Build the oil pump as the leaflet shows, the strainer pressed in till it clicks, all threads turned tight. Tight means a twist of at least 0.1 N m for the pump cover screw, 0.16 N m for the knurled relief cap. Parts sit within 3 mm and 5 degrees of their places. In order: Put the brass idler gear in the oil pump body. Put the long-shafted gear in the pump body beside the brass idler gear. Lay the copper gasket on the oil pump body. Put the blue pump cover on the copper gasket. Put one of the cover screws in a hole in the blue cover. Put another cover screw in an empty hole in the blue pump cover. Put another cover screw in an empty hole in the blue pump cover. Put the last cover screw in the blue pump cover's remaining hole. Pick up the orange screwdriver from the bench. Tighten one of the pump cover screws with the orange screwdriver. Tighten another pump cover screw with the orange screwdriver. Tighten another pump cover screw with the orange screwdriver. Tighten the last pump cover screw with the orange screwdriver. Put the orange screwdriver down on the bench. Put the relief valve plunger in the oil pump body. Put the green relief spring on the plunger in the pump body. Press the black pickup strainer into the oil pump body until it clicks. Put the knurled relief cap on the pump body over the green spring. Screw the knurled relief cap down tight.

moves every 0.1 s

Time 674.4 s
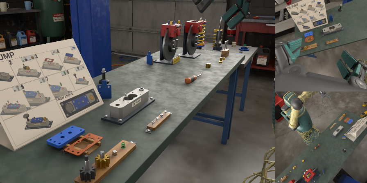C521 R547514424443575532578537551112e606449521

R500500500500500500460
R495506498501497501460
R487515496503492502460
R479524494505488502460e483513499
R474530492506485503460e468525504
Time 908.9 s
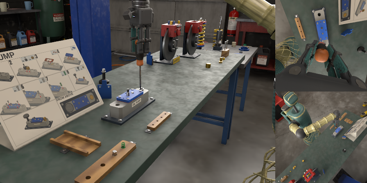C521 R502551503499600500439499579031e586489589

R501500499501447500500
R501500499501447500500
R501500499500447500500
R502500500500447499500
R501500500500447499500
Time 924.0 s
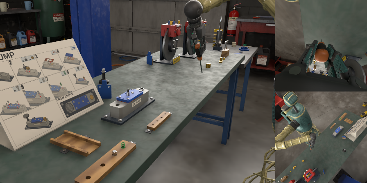C521 R580572599527589538418500557031e661489641

R502499502501499500500e503495498
hold
hold
R500505499
R499510498499500500500
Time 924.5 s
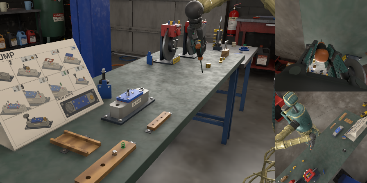C521 R581572600526588539418499557031e662488641

R495513492497500502500
R490513486494501504500
R488517482491500506500
R487520481489500508500
R488522482488500509500
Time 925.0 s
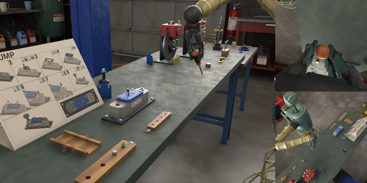C521 R577579593522592532417499556032e658491642

R489525484487501508500
R490526486487501508500
R491526488488500508500
R493527490489500508500
R494527491490500508500
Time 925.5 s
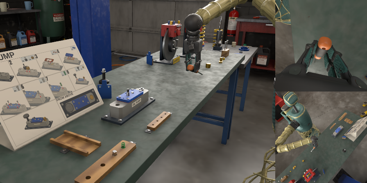C521 R571594585508599511418500557032e659502647

R496525493491500507500
R497519495492500506500e512523511
R498511498
hold
hold
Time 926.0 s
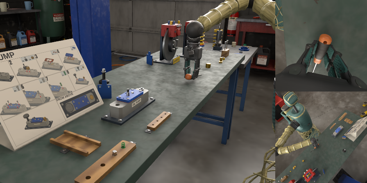C521 R570602583501600502418500557031e661509651

hold
R500501499
R500503499498500501500
R500505499
R500506499
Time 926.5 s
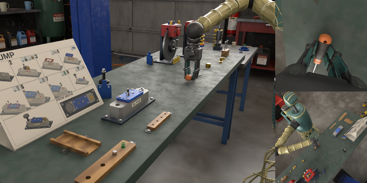C521 R570603583501600501418500557031e661510651

R499506499
R499506499498500502500
R499506499
R500506499
R500506499
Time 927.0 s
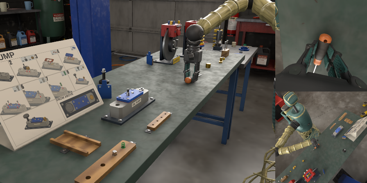C521 R569606583500600501418500557031e661511651

hold
R500499500500500500500
R500499500499500500500
hold
hold
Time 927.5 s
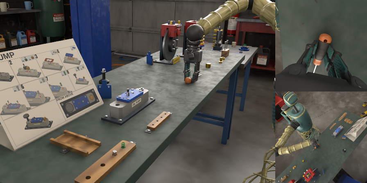C521 R570606583500600499418500557031e661511651

R500500500501500500490
hold
R500500500499500500521
hold
hold
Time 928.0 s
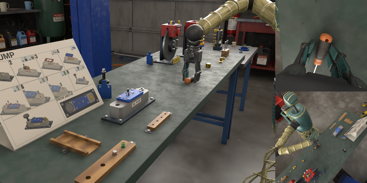C521 R570606583500600499418500557049e662512652

hold
hold
hold
R500490499
R499479499
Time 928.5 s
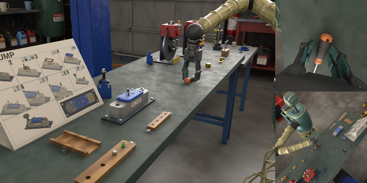C521 R569604583500600499418500557052e662511652

R499475498
R498477495500500500474
R495482489500500501500
R491487481499501502500
R485493470497502503500
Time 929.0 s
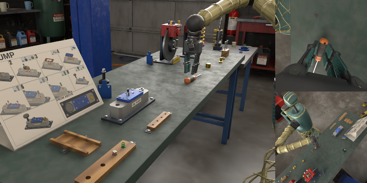C521 R567594577497600498418499558026e661506649

R480498461496503505500
R477500454495504506500
R477499451494504507500e465493487
R476499450494504507500e465494487
R476500451494505507500
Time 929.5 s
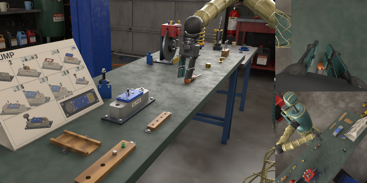C521 R555593552486598490423496564026e643500642

R475499450494505507500
R476499449494504507500
R476499450494504508500
R476499451493504508500
R475499450493504507500
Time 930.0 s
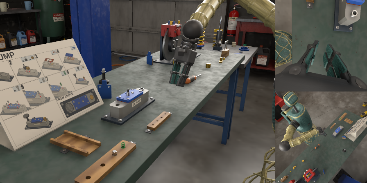C521 R543593528474595482428494570026e623494630

R475499450494504507500e462496473
R476499450494505507500e463497472
R476499450494505508500e464498470
R476500451494504508500
R476499450494504507500
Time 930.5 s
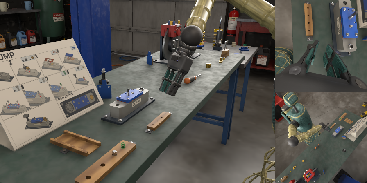C521 R529593499460588474436493576026e603492613

R475499450494504507500
R475499450494504508500
R476499450494504508500
R476499451494504507500e467516469
R475499451494505507500e467520469
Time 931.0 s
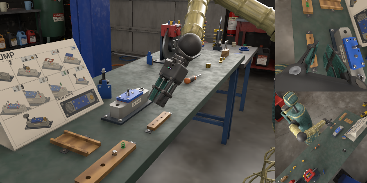C521 R518592475449580470442494581026e585496595

R476500451494505508500
R476499450494504508500
R476499450494504508500
R475499450495504508500
R475499451495505508500
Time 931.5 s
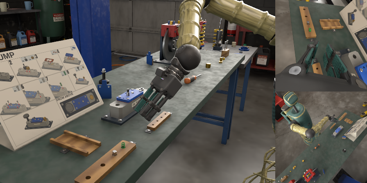C521 R504592446436569467450496587026e569506575

R476499451494505508500
R476499451494504507500
R476499451494504507500
R477499453495504508500
R480500460495504507500
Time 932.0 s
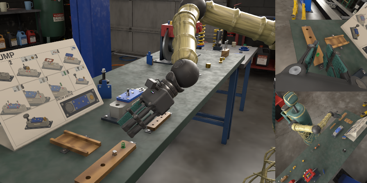C521 R492592420425557466458499591026e559518553

R484502469496503505500
R489507479
R493511486499501502500
R496507493
R499502498
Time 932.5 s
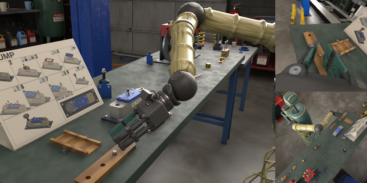C521 R487595411423554466460501592026e555526543

hold
hold
R497504500
R494506500500499501500
R495504500
